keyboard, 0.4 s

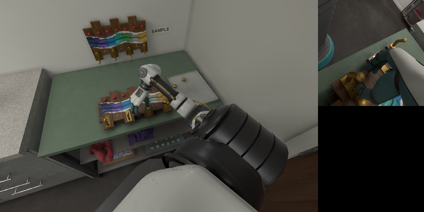R -98 631 431, 0 100 -1, -71 0 -70, 39, tips 27 22 123, 24 76 126, 6 76 125, -10 40 66, -21 39 60. Base. Head -48 54. Camera 685, 0 81 59, 100 0 0

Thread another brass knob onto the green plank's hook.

> d4 f1 w14 z6 thumb -9 -4 0 B 0 0 0.1
